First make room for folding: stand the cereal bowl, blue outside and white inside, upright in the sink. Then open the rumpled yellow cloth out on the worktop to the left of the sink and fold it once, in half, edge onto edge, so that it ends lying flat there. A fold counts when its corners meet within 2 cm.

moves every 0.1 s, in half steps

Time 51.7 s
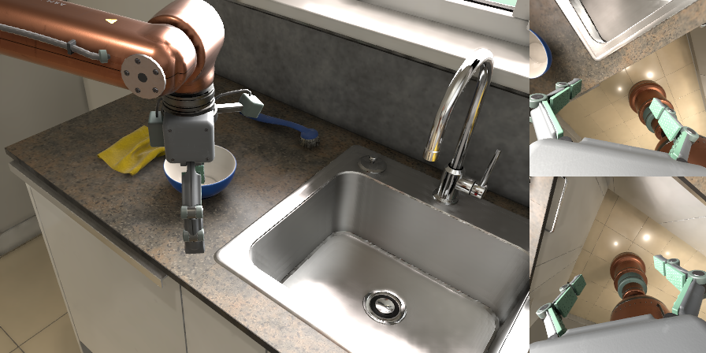C537 R513609253500600500508500400138e495556169 L477623384500600500508500400138e387550386

L500500500500500500460
L497502512503500501460
L495508533507500501460
L492516563512500501460
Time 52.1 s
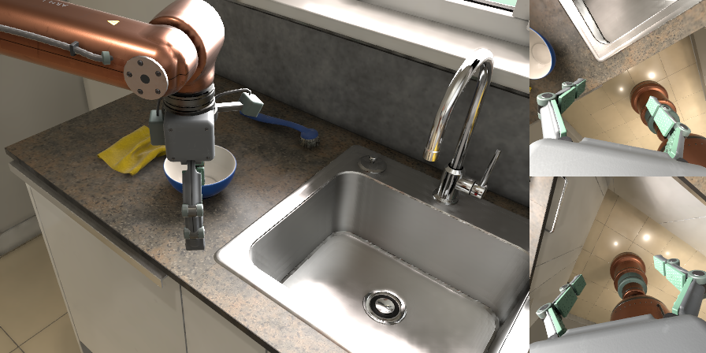C537 R513609253500600500508500400138e495556169 L477624388500600502508502400123e388550386

L489524591516500501460
L490528611521500501460
L488530620522500501460
L488532620522500501460
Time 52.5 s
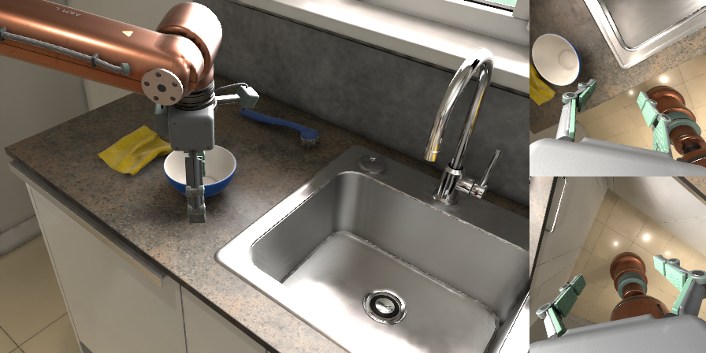C537 R513609253500600500508500400138e495556169 L475629407499599514508514401087e388550386

L488532620522500501460
L489536618522502501468
L489542613522502501500
L490548593518500501500
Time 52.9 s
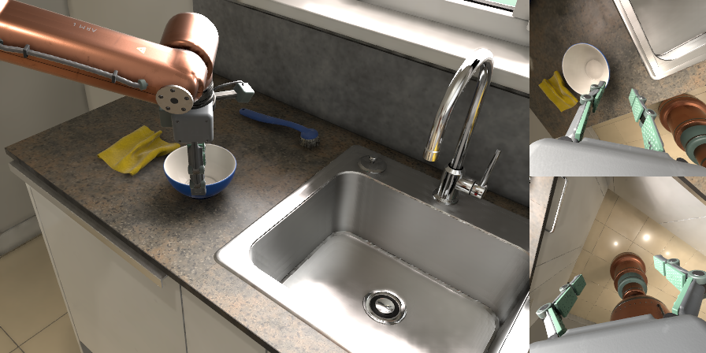C537 R513609253500600500508500400138e495556169 L473636428498597526508526404051e389553387

L494552562512500501500
L497542532
L499524512
hold
